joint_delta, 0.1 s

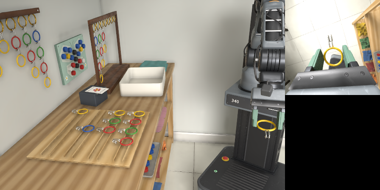R joints -20 25 99 1 30 0, 572 182 191, 40 15 -90, 33 -94 -1, 54. Torso joints 469. Base. Camera 1263 321 580, -68 -61 -40, -65 76 -7

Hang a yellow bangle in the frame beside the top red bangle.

R500500501499500501496 B455503432
